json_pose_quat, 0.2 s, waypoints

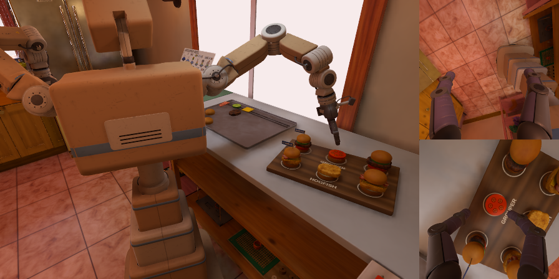R -151 -709 114, -17 -31 -94, -87 49 0, 69, tips 0 -43 146, 0 43 146. L 330 369 210, 0 0 -100, 0 -100 0, 126, tips 0 75 146, 0 -74 147. Base. Camera -811 -58 572, 85 -20 -49, -26 -97 -5
{"right": {"position": [-0.151, -0.709, 0.114], "rotation": [0.152, 0.498, -0.849, 0.091], "gripper": 0.069, "thumb": [0.000, -0.043, 0.146], "index": [0.000, 0.043, 0.146]}, "left": {"position": [0.330, 0.369, 0.210], "rotation": [0.000, -1.000, 0.000, 0.001], "gripper": 0.126, "thumb": [0.000, 0.075, 0.146], "index": [0.000, -0.074, 0.147]}, "base": [0.000, 0.000, 0.000]}

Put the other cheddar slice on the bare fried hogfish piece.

{"right": {"position": [-0.114, -0.702, 0.141], "rotation": [0.147, 0.565, -0.806, 0.103], "gripper": 0.070}}
